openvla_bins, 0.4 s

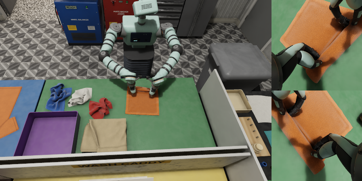R -19 -7 1386, -1 -2 100, 8 100 2, 5, tips 13 30 105, 18 47 105, 4 48 105. L 129 6 1386, -1 -2 100, 23 -97 -1, 5, tips 13 -33 104, 18 -50 105, 3 -51 104. Base. Camera 1953, 5 -58 -81

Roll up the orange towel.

128 131 126 82 125 127 54 128 123 128 128 134 128 128 132 128 128 131 126 83 125 127 64 128 138 129 128 121 129 128 125 129 128 128 128
